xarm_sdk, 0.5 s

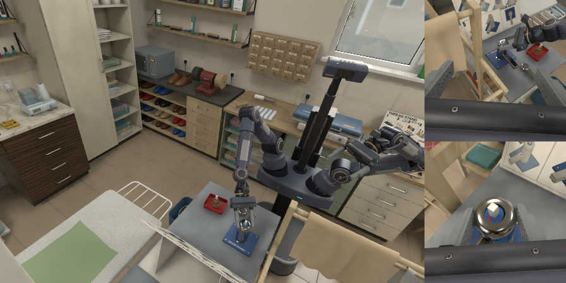R 628 -122 114, 63 50 -60, 62 -78 0, 55. L 391 139 429, 65 -54 -53, -64 -77 0, 110. Base. Camera 1275 0 993, -73 -37 -58, -51 86 9
right.set_servo_cartesian([627.5, -122.4, 113.5, 179.8, -53.0, 38.7])
right.set_gripper_position(422)
left.set_servo_cartesian([390.6, 139.4, 428.6, 179.9, -58.1, -39.7])
left.set_gripper_position(850)
base.move(0.0, 0.0, 0.0)

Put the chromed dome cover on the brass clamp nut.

right.set_servo_cartesian([627.6, -123.2, 106.2, 180.0, -52.3, 38.5])
right.set_gripper_position(348)
left.set_servo_cartesian([390.8, 139.5, 428.5, 179.8, -58.1, -39.7])
